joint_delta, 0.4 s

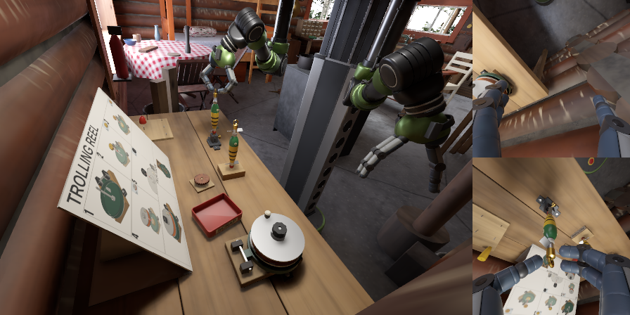R joints -27 -6 130 -37 -95 -103, 463 -89 1053, 31 22 -93, -58 81 0, 22, tips 0 -20 129, 12 19 131, -12 19 131. L joints 35 -11 133 -43 -106 -96, 308 471 1033, 21 17 -96, -66 75 -1, 126, tips 0 75 145, 12 -74 147, -12 -74 147. Torso joints 736. Base. Camera 826 556 1318, -48 -65 -59, -83 54 9

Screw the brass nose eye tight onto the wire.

R479517549488441468517t500492500i500509500m500508500 B500500500
